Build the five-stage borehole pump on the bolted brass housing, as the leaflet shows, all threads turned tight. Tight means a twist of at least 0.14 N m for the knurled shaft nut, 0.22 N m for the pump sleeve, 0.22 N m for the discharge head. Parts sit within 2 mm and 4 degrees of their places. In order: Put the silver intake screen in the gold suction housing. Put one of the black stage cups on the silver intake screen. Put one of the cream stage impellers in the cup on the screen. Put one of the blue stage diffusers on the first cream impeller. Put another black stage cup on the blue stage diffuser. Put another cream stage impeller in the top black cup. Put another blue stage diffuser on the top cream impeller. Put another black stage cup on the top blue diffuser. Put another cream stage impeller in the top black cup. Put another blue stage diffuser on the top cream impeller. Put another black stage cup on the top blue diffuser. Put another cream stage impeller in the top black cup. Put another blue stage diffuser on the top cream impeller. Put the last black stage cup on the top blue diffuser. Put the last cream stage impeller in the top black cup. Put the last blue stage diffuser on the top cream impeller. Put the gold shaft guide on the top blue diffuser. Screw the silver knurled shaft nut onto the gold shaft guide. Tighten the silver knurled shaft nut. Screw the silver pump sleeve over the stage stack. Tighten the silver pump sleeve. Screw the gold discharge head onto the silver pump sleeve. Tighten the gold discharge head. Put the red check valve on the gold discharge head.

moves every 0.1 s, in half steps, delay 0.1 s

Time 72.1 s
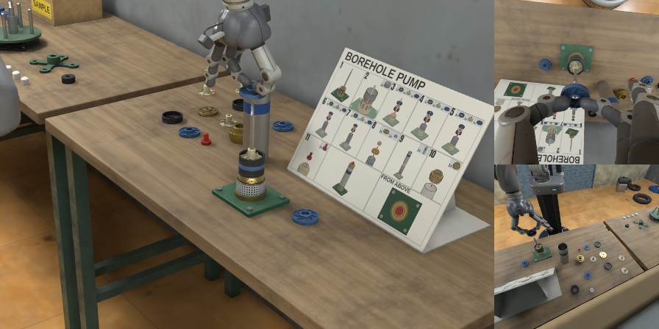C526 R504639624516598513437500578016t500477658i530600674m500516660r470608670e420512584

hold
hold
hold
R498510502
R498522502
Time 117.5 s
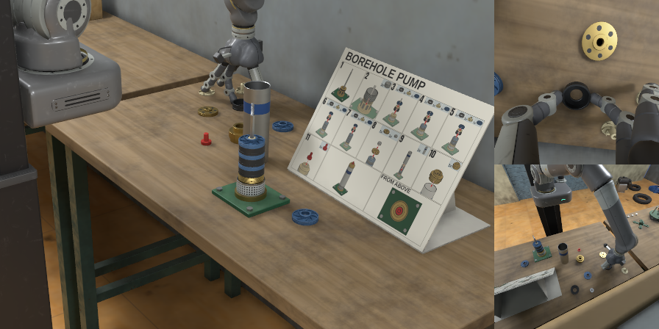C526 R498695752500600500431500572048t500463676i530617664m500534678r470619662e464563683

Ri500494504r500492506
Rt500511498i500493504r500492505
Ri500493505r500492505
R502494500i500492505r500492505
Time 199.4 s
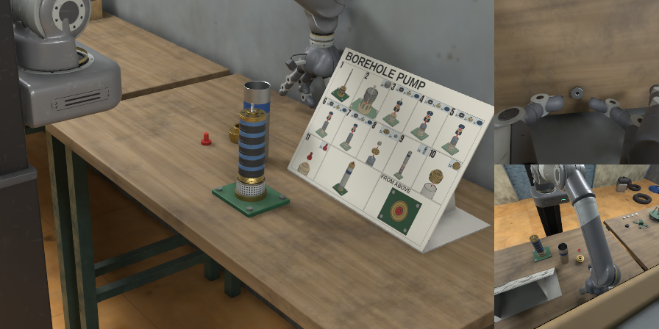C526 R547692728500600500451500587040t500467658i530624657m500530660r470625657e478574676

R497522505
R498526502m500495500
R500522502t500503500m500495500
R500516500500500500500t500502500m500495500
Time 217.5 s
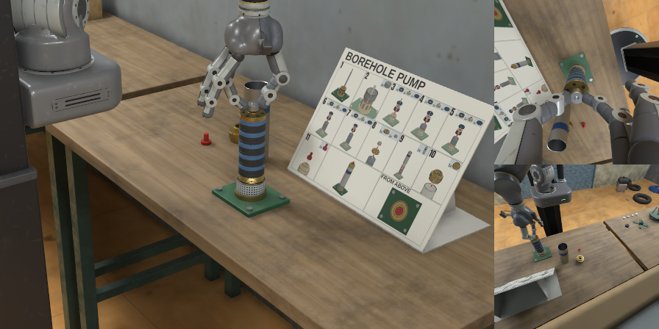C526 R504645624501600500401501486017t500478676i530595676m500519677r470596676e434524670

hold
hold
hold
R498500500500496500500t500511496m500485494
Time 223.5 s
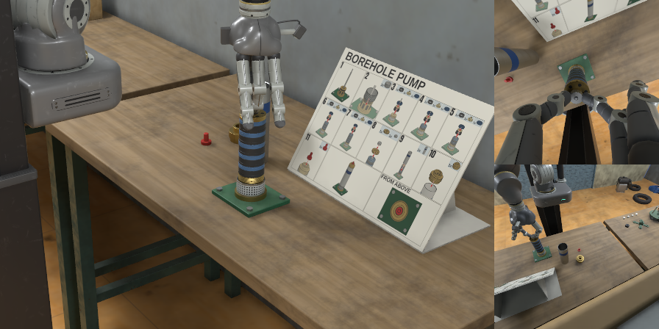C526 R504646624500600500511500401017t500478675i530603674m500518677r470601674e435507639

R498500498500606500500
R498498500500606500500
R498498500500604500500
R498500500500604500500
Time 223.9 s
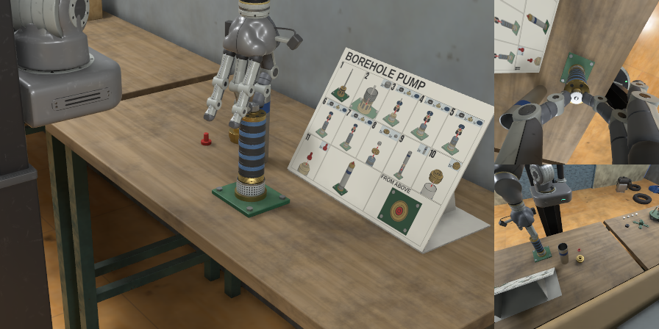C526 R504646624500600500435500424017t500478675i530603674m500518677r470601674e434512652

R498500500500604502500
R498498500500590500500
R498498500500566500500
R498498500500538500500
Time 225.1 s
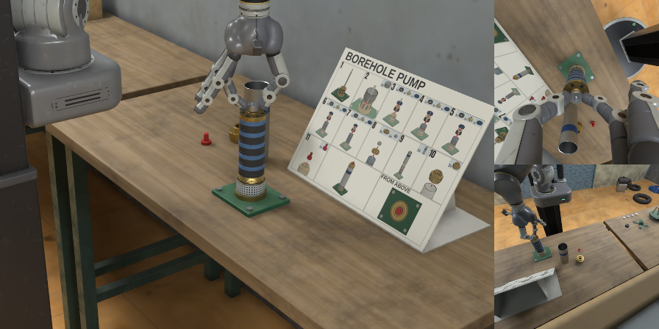C526 R504646624500600500400500497018t500478676i530603673m500519677r470604673e434525672

R500500500500492500500t500497500m500503500r500495503
R500500500500478500500t500497499i500499501m500504499r500497502
R500500500500462500500i500503498r500502499
R500500498500440500500t500498500i500503498m500502500r500504498
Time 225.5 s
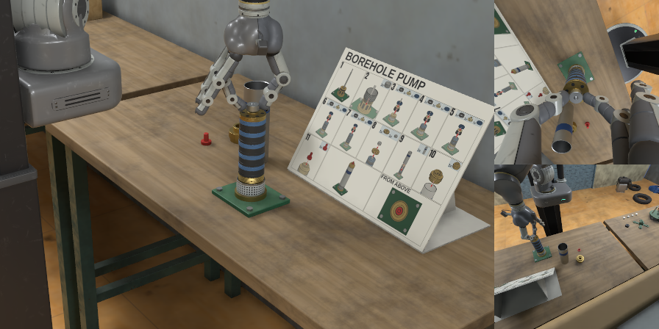C526 R504646624500600500401500484025t500474676i530604673m500522677r470599675e434523670

R500500498500418500500i500509494m500502500r500514491
R500498500500408500500i500512492
R502498498500404500500i500508494
R502500500500404500500i500510492m500501501r500506496
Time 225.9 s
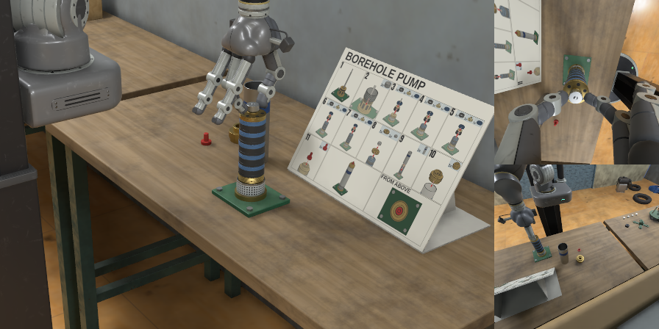C526 R504646623500600500430500429028t500473676i530611668m500524677r470610669e434515658

R502500500500406500500i500511491r500512490
R500498500500406500500i500511491r500510491
R500498500500404500500i500507494r500508493
R500500500500404500500i500504497r500506495
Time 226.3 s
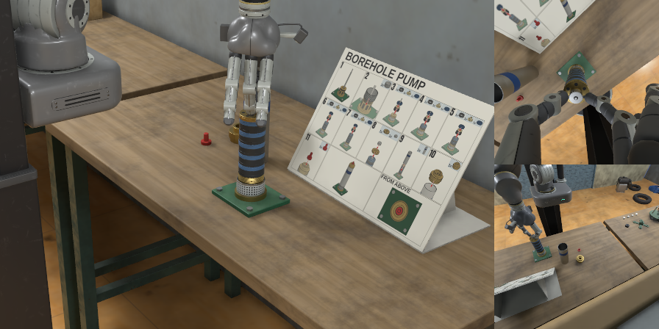C526 R504645623500600500497500400029t500473676i530622659m500525678r470620661e435509644

R502500500500406500500
R500500500500406500500
R500500500500404500500
R500500500500404500500
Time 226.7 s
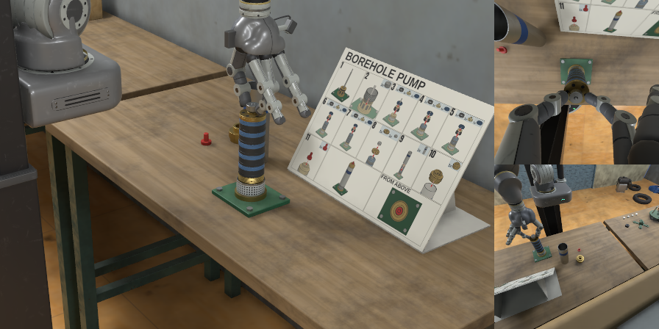C526 R504646623500600500566500425029t500473676i530625657m500525678r470625657e436505635

R500500500500406500500
R500498502500406500500
R500498502500406500500
R500500500500420500500
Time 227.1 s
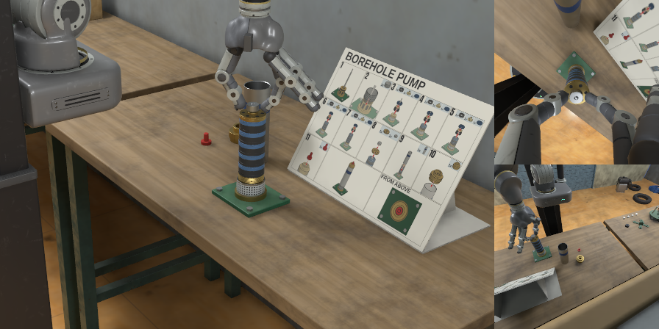C526 R504645624501600500599499489029t500473676i530625657m500525678r470625657e436504628

R500500500500440500500
R500500500500466502500
R500500500500488500500
R500500500500498500500
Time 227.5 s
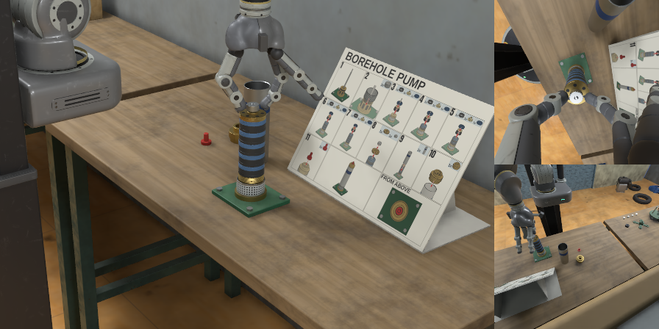C526 R504645624500600500596500528029t500473676i530625657m500525678r470625657e437504626

hold
Rt500501500m500498500
R500500500500504500500t500505500m500495500
R500500500500506500500m500495500
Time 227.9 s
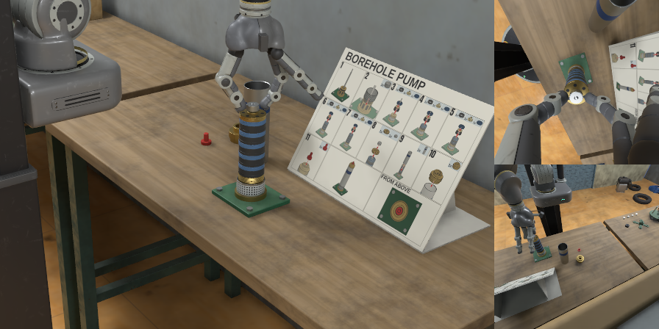C526 R504645624500600500596500527028t500473676i530625657m500524678r470625657e437504626

R500500500500506500500t500505500m500495500
R500500500500506500500t500499500m500495500
R500500500500520500500t500505498i500499501m500491497r500498501
R500500500500538500500t500513495i500496504m500480491r500495504
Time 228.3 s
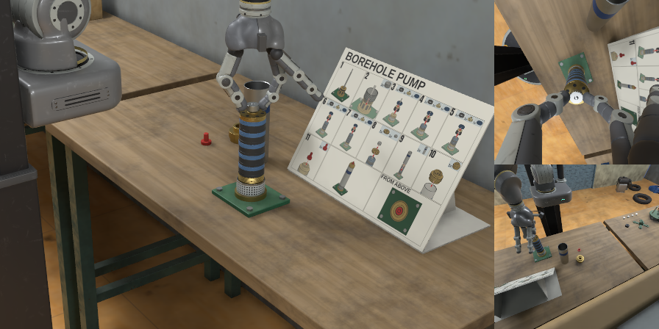C526 R504645624500600500598500521022t500475676i530625657m500520679r470625657e437504626

R500502498500562500500t500521491i500492506m500470485r500493506
R500500498500586500500t500520492i500492507r500492506
R500498498500598500500t500520492i500492506m500471486r500492506e496506527
R500500498500598500500i500492506r500492506
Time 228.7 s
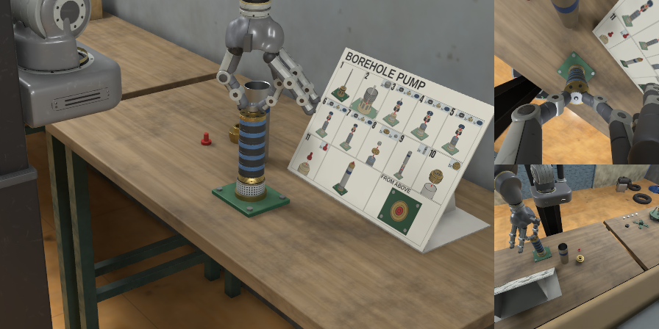C526 R504646624500600500595500468017t500478675i530618663m500518677r470616664e437504628

R498500498500598500500i500492506r500492505
R498498498500600500500i500497502r500492505
R498500498500600500500r500492505
R498500498500598500500r500492505
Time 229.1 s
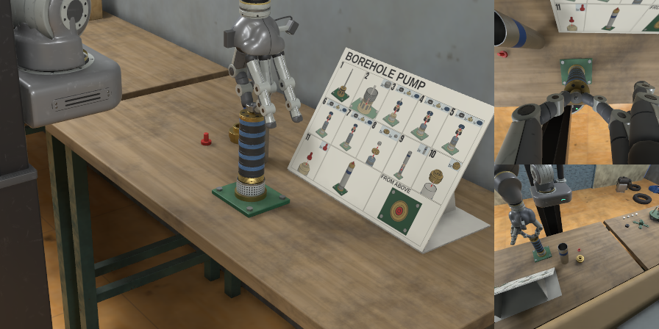C526 R504646623500600500545500411017t500478675i530608670m500518677r470607670e436506635

R498498498500598500500i500499501r500492505
R498500498500600500500i500498501r500493504e495518553
R498500498500600500500
R498500500500598502500
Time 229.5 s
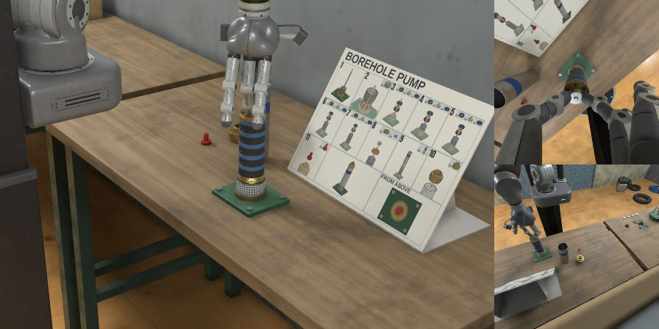C526 R504646623501600500470500404017t500478675i530606671m500518677r470598675e435509644

R498500500500598502500i500497501
R498500500500598500500
R498500500500598500500i500496502r500499500
R498500500500598500500i500494503
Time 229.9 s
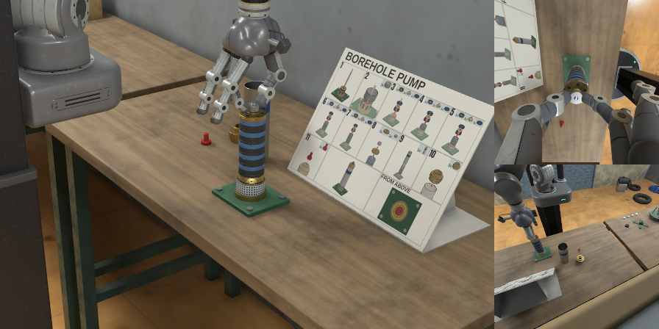C526 R504646624500600500412500452017t500478675i530603673m500518677r470597676e434516659

R498500500500584500500
R498500500500562500500i500495502r500498500
R498500500500536500500
R498500500500512500500i500497501
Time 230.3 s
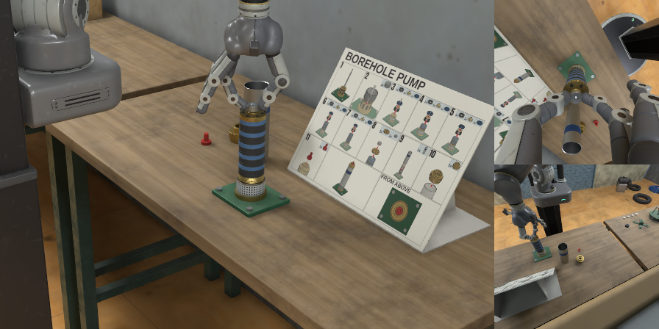C526 R504646624500600500400500507017t500478675i530597675m500518677r470595676e434526672

hold
hold
Rt500513495m500481492
R498500500500494500500t500503499i500501500m500495499
R498500500500492500500t500499500m500501500
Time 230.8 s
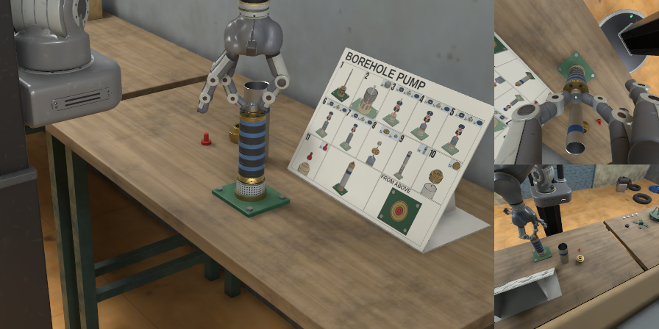C526 R504646624501600500400501510017t500478675i530595676m500518677r470594676e434527673

R500500498500488500500t500498500m500502500
R500500498500470500500t500497500m500503500
R500500500500450500500i500499500
R500500500500424500500i500501499m500503500r500502499e500456443
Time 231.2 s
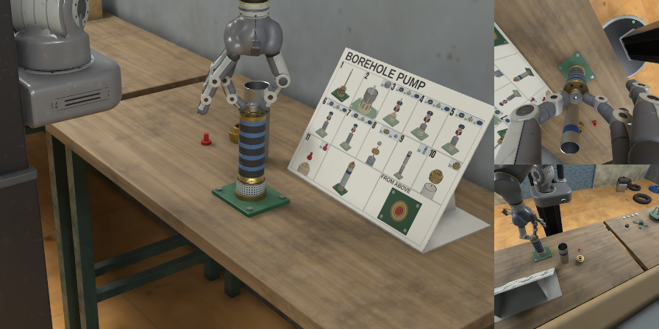C526 R504646624501600500400501496023t500475675i530596676m500521678r470594676e434524671

R500500498500404500500t500499500
R500498498500394500500i500504498r500504499
R500498500500392500500i500514492m500502500r500513493
R502500500500394500500i500517490r500516491
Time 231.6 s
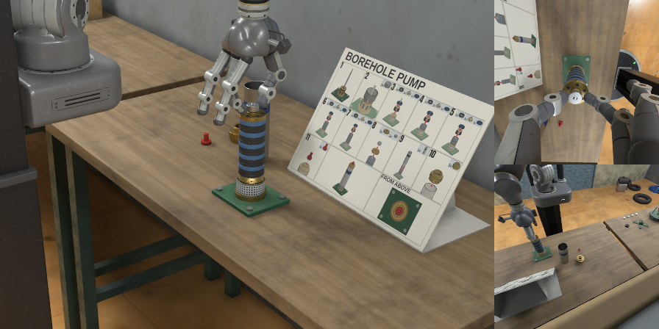C526 R503646623500600500425500433027t500473675i530597675m500524678r470596675e434514656

R502500500500394500500i500515491r500517489
R502498500500394500500i500512492r500515490
R500498500500394500500i500510493r500512492
R500500500500394500500i500508493
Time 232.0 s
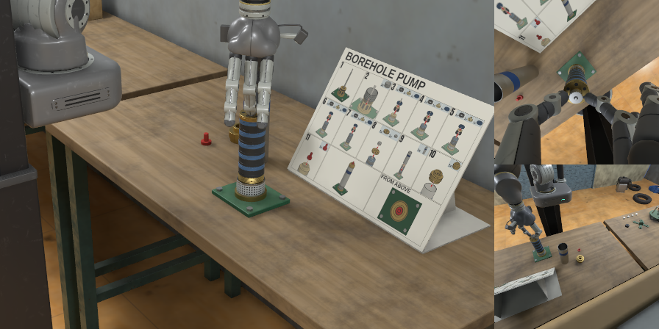C526 R504646623500600500499500400029t500473675i530615665m500525678r470615664e435508642

R502500500500394500500i500505495r500504496
R502500500500394500500t500499500i500502498r500502498
R500500500500392500500i500503497
R498500500500394500500i500503497
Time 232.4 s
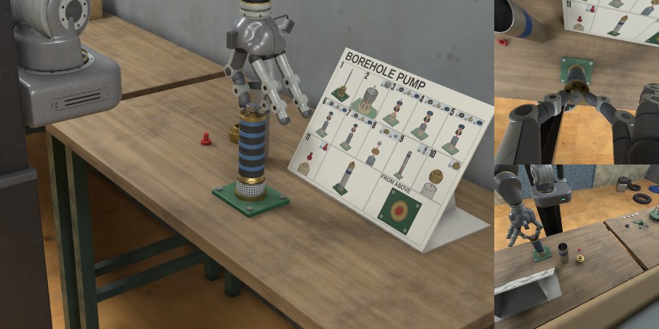C526 R504646623500600500573500432029t500473675i530620661m500525678r470623658e436505632

R500498502500394500500i500503497
R500500502500396500500i500503497
R500500500500400500500i500506494
R500500500500418500500
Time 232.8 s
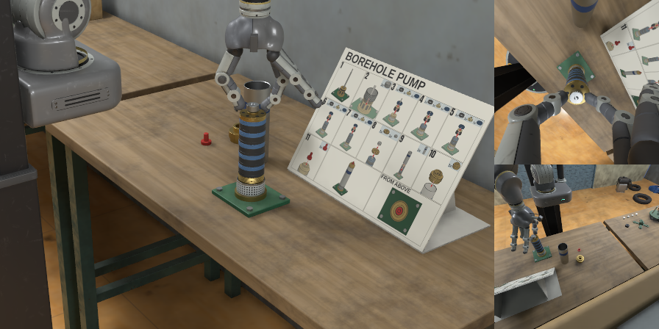C526 R504646624500600500600500508030t500472676i530618663m500525678r470625657e437504627

R500500500500440500500
R500500500500466500500
hold
hold
